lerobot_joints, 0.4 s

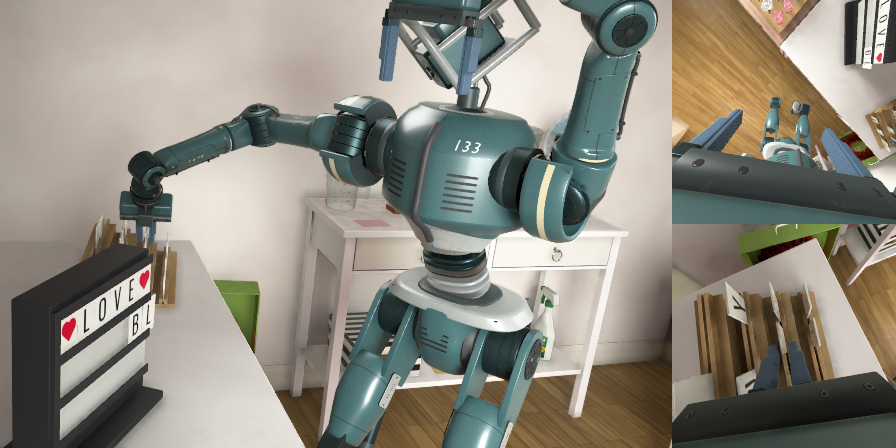R joints 108 106 -125 94 -121 90 -54, 200 -672 80, -33 -37 -87, -75 66 0, 15. L joints 160 13 -133 68 -24 106 -143, 399 121 556, 0 0 -100, 0 -100 0, 110. Torso joints 387. Base. Camera 1288 646 637, -78 -56 -28, -61 79 11
{"right_j1.pos": 107.9, "right_j2.pos": 105.6, "right_j3.pos": -124.6, "right_j4.pos": 94.4, "right_j5.pos": -120.8, "right_j6.pos": 90.4, "right_j7.pos": -53.7, "right_grip.pos": 14, "left_j1.pos": 160.0, "left_j2.pos": 13.0, "left_j3.pos": -132.8, "left_j4.pos": 67.8, "left_j5.pos": -24.2, "left_j6.pos": 105.9, "left_j7.pos": -143.0, "left_grip.pos": 100, "t1.pos": 386.8, "forward.pos": 0.0, "left.pos": 0.0, "turn_left.pos": 0.0}

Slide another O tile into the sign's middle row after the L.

{"right_j1.pos": 107.9, "right_j2.pos": 105.6, "right_j3.pos": -124.7, "right_j4.pos": 94.4, "right_j5.pos": -120.8, "right_j6.pos": 90.4, "right_j7.pos": -53.7, "right_grip.pos": 0, "left_j1.pos": 160.0, "left_j2.pos": 13.0, "left_j3.pos": -132.8, "left_j4.pos": 67.8, "left_j5.pos": -24.2, "left_j6.pos": 105.9, "left_j7.pos": -143.0, "left_grip.pos": 100, "t1.pos": 386.8, "forward.pos": -0.1, "left.pos": -0.1, "turn_left.pos": 0.0}
